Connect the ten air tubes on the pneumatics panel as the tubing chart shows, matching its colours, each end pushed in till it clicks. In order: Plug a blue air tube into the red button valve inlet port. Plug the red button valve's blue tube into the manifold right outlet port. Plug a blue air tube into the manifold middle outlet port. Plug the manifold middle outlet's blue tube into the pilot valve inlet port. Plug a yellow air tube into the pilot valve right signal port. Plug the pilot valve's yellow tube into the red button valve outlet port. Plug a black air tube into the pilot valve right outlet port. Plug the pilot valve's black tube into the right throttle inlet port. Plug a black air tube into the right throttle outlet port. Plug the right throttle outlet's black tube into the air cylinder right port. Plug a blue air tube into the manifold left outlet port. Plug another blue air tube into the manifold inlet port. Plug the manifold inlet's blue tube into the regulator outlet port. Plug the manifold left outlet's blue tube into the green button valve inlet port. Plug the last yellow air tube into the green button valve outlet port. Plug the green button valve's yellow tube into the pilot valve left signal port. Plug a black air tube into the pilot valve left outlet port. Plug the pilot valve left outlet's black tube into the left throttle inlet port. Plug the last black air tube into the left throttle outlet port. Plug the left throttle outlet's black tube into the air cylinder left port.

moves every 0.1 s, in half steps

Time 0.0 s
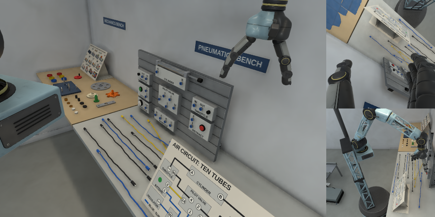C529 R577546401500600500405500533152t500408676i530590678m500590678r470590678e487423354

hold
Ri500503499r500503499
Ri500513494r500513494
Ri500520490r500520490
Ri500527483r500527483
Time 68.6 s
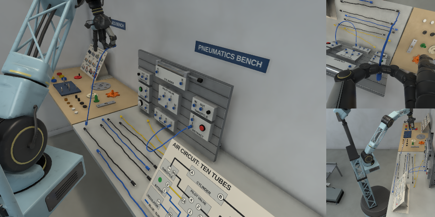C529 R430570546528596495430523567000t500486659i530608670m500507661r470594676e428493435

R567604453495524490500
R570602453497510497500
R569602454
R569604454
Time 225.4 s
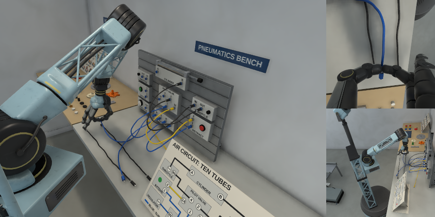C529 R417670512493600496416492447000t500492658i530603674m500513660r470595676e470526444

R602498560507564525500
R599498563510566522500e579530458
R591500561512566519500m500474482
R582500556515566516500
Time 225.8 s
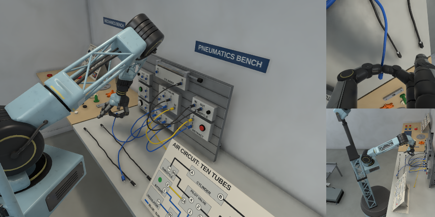C529 R440670527477597512403477498000t500492658i530603674m500512660r470595676e487531435

R574500549516566515500
R567500545518566513500
R564500542517568511500
R566504544517568508500
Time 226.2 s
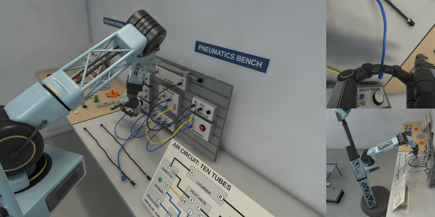C529 R455670538480592535416465543000t500492658i530603674m500512660r470595676e488528432

R567510548517568505500
R556512543513550501500
R538512529508526500500
R522508515
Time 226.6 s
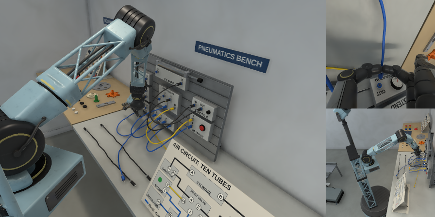C529 R467673546490588546434459563000t500492658i530603674m500512660r470595676e479525437

R507506507503502497500
hold
R497500500
hold
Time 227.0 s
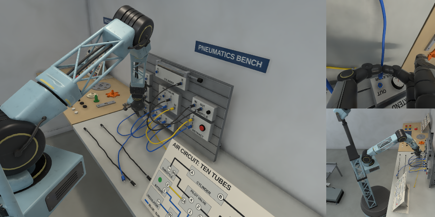C529 R467673546491588547434460563000t500492658i530603674m500512660r470595676e478525439

hold
hold
hold
hold
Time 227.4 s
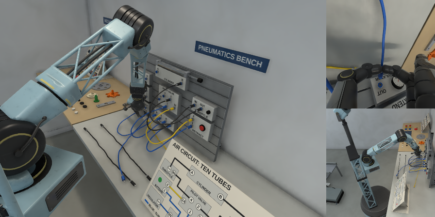C529 R467673546491588547434460563000t500492658i530603674m500512660r470595676e478525439

R501498501
R503496503
R504494504
R506494505
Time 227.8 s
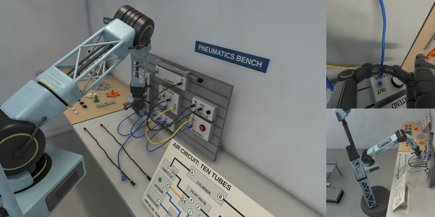C529 R467672547491588547434460563000t500492658i530603674m500512660r470595676e478525438

R506494505
R507494504
R507494504
R506494505
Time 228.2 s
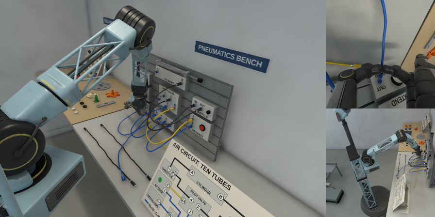C529 R469671548491588547434460563000t500492658i530603674m500512660r470595676e479525438

R505496507
R505500507
R505502507
R503504508
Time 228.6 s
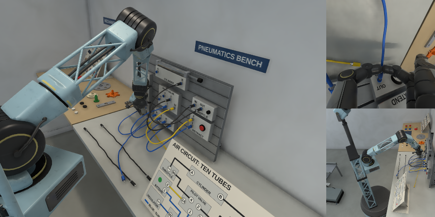C529 R470671550491588547434460563000t500492658i530603674m500512660r470595676e480526438

R505504510
R506504508
R507502507
R507500507
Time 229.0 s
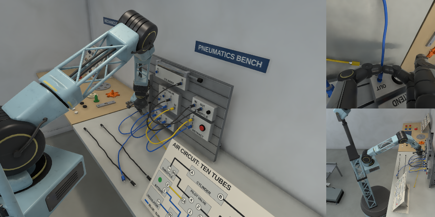C529 R471672551491588547434460563000t500492658i530603674m500512660r470595676e481529438

R508500510
R508502510
R509502508
R500498497
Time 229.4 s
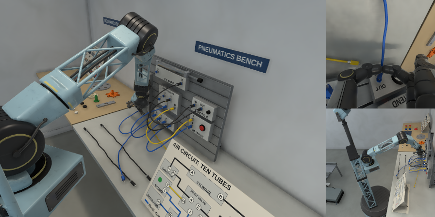C529 R472672553491588547434460563000t500492658i530603674m500512660r470595676e482530439

hold
hold
hold
hold
hold
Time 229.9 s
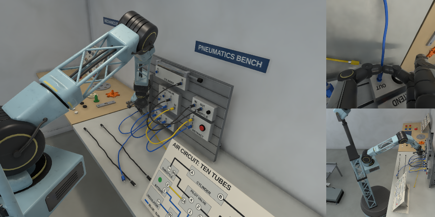C529 R472672552491588547434460563000t500492658i530603674m500512660r470595676e481529438

R504500501
R506498505t500515490m500477485
R509498508t500516488m500475483
R515498511t500517488m500474482
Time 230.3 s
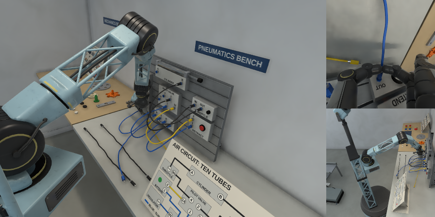C529 R472672553491588547433460563000t500492658i530603674m500512660r470595676e482530438

R518496513
R519494515
R521492516
R523490516
